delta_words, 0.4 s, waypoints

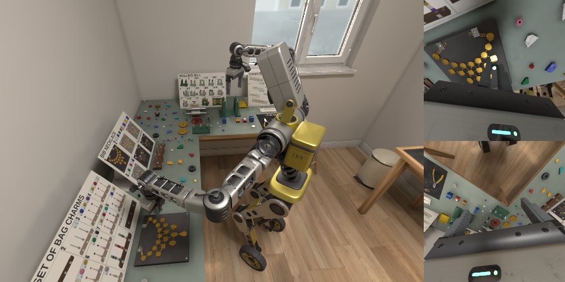R 123 462 1048, 0 100 0, -61 0 -79, 110. L -246 779 477, 1 100 0, 45 -1 89, 14. Base. Camera 877, -1 63 78, 100 1 0

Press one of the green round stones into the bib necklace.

R right 0 L left 2 down 46 near 32 ccw 2 close 14 B499500500
